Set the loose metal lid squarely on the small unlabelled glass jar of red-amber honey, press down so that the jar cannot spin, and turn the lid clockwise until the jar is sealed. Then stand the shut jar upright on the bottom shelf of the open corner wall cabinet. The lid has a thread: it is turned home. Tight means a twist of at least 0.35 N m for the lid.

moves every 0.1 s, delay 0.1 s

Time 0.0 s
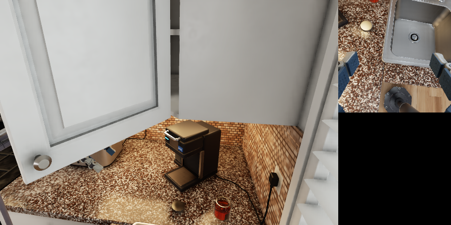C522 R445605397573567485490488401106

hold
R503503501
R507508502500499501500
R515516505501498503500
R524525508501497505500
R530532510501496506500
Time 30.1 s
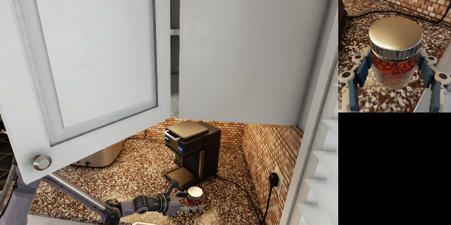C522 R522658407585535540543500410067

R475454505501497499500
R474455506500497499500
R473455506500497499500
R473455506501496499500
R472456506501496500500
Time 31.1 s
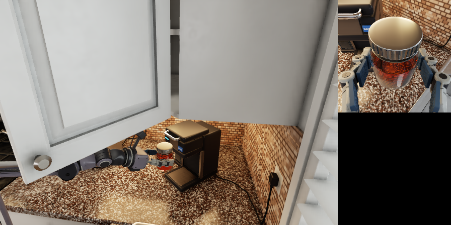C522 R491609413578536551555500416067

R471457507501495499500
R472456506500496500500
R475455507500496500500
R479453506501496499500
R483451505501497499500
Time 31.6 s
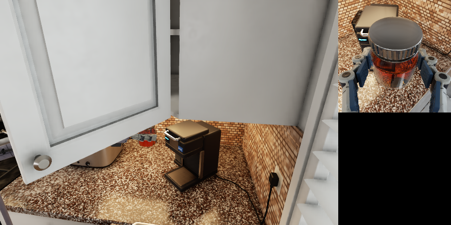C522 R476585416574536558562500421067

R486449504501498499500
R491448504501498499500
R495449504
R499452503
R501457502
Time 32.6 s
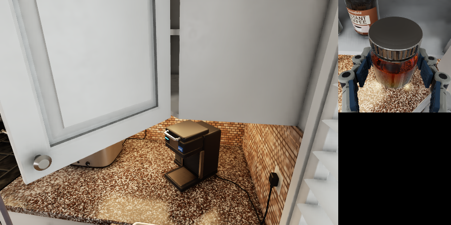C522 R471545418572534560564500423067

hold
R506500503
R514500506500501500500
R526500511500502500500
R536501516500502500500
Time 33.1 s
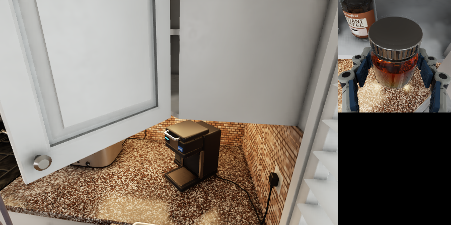C522 R475545420573535560563500423067

R540502522
R539503525
R535504526
R530505524
R520507516
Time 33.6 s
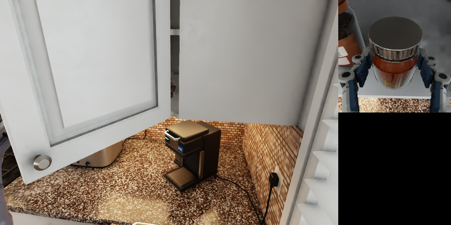C522 R496547433573535558562500422067

R509509508
R503507503
hold
hold
hold
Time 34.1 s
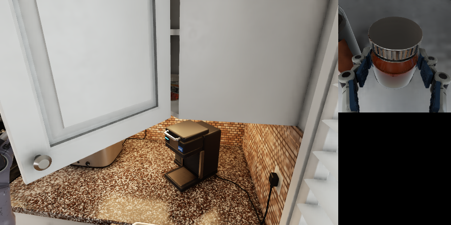C522 R500550437573535559562500422067

hold
R500501499
R499503499
R499504500
R500504500
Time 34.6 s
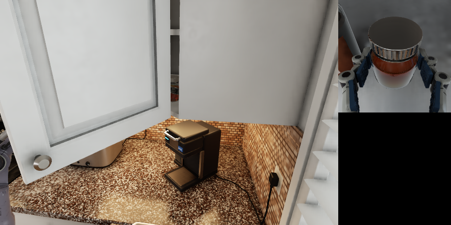C522 R500551436573535559562500422067

R500504500
R500504500
R499505500
R500499500
hold
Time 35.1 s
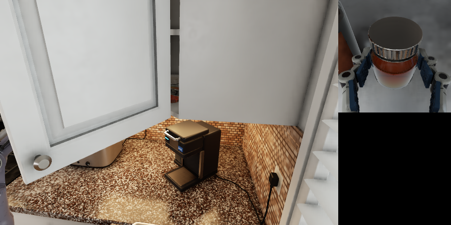C522 R500552436574534559562500422067

hold
hold
hold
hold
R500500500500500500516
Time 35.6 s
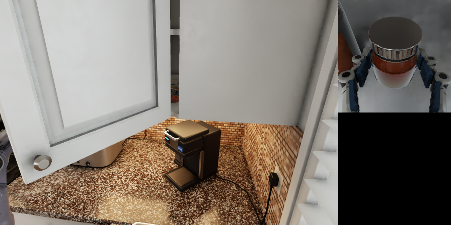C522 R500552436573535559562500422067

hold
hold
hold
R497500499
R493499495
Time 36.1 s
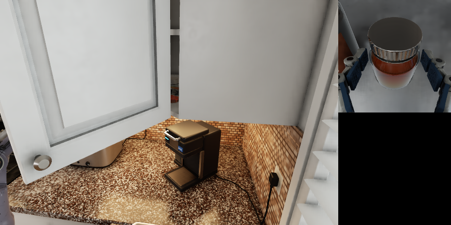C522 R500552436573535559562500422083

R485498490
R476496483
R467495479
R461495477500499500500
R459495478500498500500
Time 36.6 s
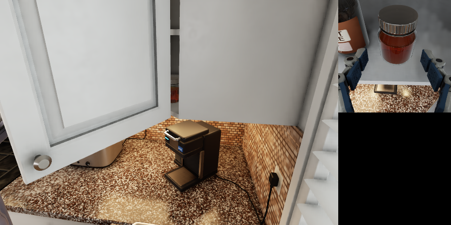C522 R487551428573534559562500422083

R460496479500498500500
R467497483
R478498489
R488499495500499500500
R495499498
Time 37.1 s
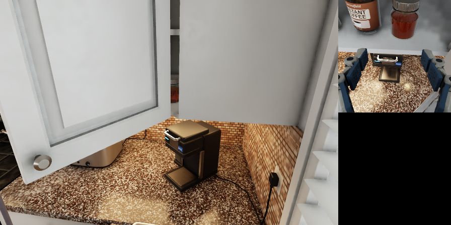C522 R470549419572534560564500423083

hold
hold
hold
hold
hold
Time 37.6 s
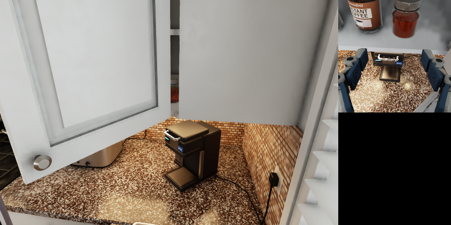C522 R470549419572534561565500424083

hold
hold
hold
hold
hold
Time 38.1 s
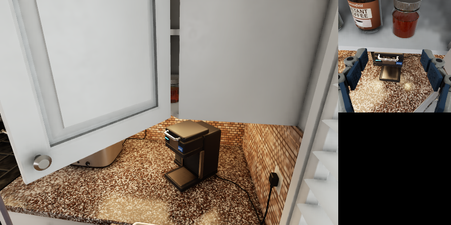C522 R470549419572534561565500424083

done
